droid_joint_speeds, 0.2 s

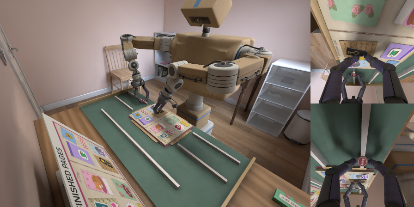R joints 96 62 -110 131 -54 1 -23, 285 -227 35, 0 42 -91, -100 1 0, 28, tips 0 -22 146, 0 22 147. L joints 91 2 -97 105 -60 -11 17, 310 -62 48, 5 -42 -91, 99 13 0, 15, tips 0 16 147, 0 -16 146. Torso joints 448. Base. Camera 798 448 524, -58 -63 -52, -74 67 2

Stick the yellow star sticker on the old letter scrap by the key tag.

[0.00, 0.00, 0.00, 0.00, 0.00, 0.00, 0.00, 0.82, 0.000, 0.006, -0.005, 0.000, -0.003, -0.005, 0.00, 0.00, 0.00, 0.00, 0.00, 0.00, 0.00, 0.83, 0.000, 0.018, 0.001, 0.000, -0.027, 0.002, 0.000, 0.000, 0.000, 0.00]
